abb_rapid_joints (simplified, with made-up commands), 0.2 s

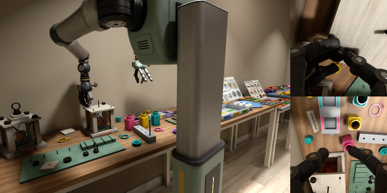R joints 115 39 -120 116 -70 12 -12, 477 -199 324, -1 0 -100, -100 7 1, 29, tips 0 -24 145, 23 102 129, 0 23 146, -23 101 131. L joints 84 17 -102 62 -75 1 148, 625 136 190, 0 1 -100, -98 -20 0, 18, tips 0 16 143, 23 -7 143, 0 -20 147, -23 -7 143. Torso joints 923. Base. Camera -416 543 426, 74 -65 -18, -66 -75 -2
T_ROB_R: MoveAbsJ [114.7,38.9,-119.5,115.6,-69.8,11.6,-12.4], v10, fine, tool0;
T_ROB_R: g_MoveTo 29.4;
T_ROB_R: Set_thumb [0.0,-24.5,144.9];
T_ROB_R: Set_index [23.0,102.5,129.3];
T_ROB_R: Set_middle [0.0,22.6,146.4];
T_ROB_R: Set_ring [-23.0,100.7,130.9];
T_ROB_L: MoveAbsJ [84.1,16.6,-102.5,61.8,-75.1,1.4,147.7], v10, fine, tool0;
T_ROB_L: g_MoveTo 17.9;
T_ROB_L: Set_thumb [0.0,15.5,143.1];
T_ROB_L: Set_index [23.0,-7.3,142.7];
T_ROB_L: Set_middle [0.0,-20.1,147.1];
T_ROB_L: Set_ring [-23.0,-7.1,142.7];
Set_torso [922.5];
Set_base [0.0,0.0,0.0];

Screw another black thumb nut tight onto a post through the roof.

T_ROB_R: MoveAbsJ [114.6,38.8,-119.6,115.4,-69.8,11.7,-12.6], v10, fine, tool0;
T_ROB_R: g_MoveTo 29.8;
T_ROB_R: Set_thumb [0.0,-25.0,144.8];
T_ROB_R: Set_index [23.0,101.7,129.7];
T_ROB_R: Set_middle [0.0,22.4,146.4];
T_ROB_R: Set_ring [-23.0,103.5,128.3];
T_ROB_L: MoveAbsJ [87.0,16.0,-109.1,63.2,-70.8,6.1,122.1], v150, fine, tool0;
T_ROB_L: g_MoveTo 3.0;
T_ROB_L: Set_thumb [0.0,2.0,137.5];
T_ROB_L: Set_index [23.0,-6.6,142.2];
T_ROB_L: Set_middle [0.0,-3.6,141.0];
T_ROB_L: Set_ring [-23.0,-6.4,142.2];
Set_base [0.1,-0.1,0.0];
